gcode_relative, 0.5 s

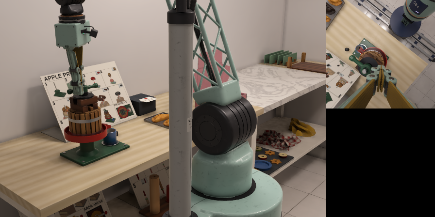R 644 70 282, 1 -1 -100, -57 82 -2, 0. Base. Camera -640 832 683, 70 -64 -31, -68 -73 -1

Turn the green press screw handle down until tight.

G91 G1 X67.3 Y-23.7 Z0.1
